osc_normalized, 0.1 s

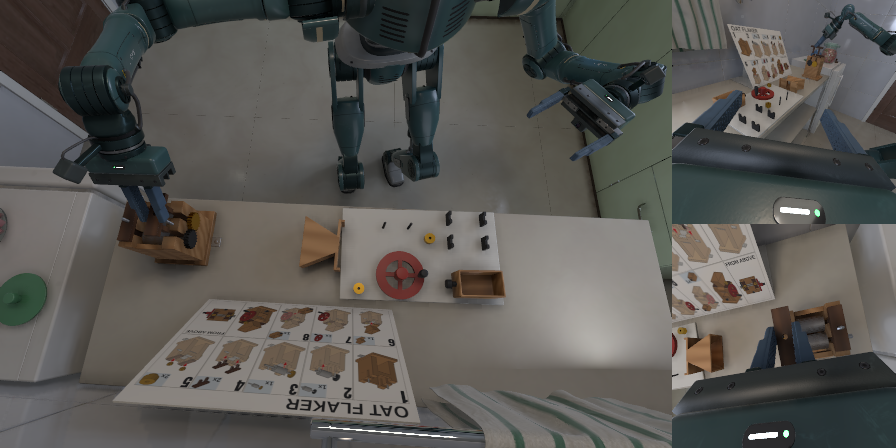R 452 -557 222, 55 -11 -83, -19 -98 0, 23. L 388 218 191, 35 -93 -7, -93 -34 -10, 110. Base. Camera 673 -250 739, -29 2 -96, 14 99 -2

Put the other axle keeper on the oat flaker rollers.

[-0.001, -0.010, -0.010, 0.000, 0.000, 0.000, 0.77, 0.000, 0.000, 0.000, 0.000, 0.000, 0.000, -1.00, 0.000, 0.000, 0.000]
